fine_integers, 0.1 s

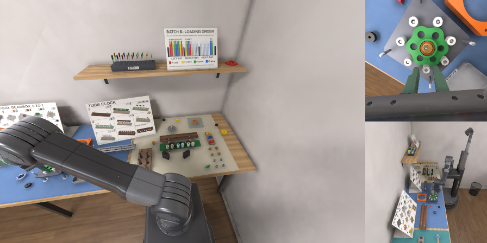R 347 647 89, 0 0 -100, 68 -74 0, 26. Base. Head -9 41. Camera -86 -8 723, 74 -11 -66, -15 -99 0
34676,64695,8909,-29259,-11431,-32,2620,0,0,0,-1491,7221

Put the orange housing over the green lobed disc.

34580,64653,11429,-29711,-10259,-8,2620,2,-2,0,-1490,7221
